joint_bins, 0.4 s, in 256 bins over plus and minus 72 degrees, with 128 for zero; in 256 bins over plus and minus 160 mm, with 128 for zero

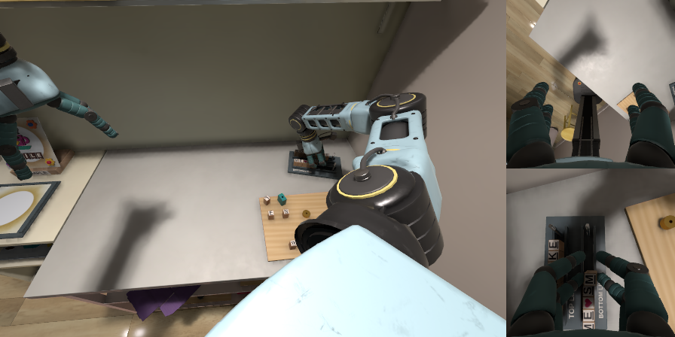R joints 48 84 -79 74 75 -81 -127, 282 -644 865, -40 -25 -88, -53 85 0, 13, tips 19 -15 131, 19 15 131, -19 17 131, -19 -16 132. L joints 122 -4 -106 48 -54 98 -39, 514 -31 1225, 0 0 -100, 0 -100 0, 112, tips 19 66 131, 19 -66 131, -19 -66 131, -19 66 131. Torso joints 761. Base. Camera 106 -60 1458, 44 -48 -76, -74 -68 0

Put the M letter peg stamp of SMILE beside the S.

129 129 129 128 128 127 127 30 128 128 128 128 128 128 128 127 128 128 128 128 128 128 128 128 128 128 128 255 128 128 128 128 128 128 128 128 128 128 128 128 128 128 128 128
